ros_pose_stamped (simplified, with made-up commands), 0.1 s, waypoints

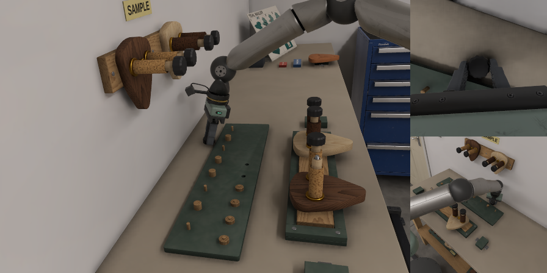R 713 -185 15, 25 11 -96, 39 -92 0, 37. Base. Camera 430 763 482, 27 -87 -42, -96 -26 -9
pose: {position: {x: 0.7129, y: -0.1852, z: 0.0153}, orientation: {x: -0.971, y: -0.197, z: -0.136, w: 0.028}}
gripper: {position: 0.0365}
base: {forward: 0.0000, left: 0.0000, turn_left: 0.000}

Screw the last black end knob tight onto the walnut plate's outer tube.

pose: {position: {x: 0.7126, y: -0.1843, z: 0.0203}, orientation: {x: -0.972, y: -0.190, z: -0.136, w: 0.029}}
gripper: {position: 0.0004}
base: {forward: -0.0001, left: 0.0002, turn_left: 0.000}
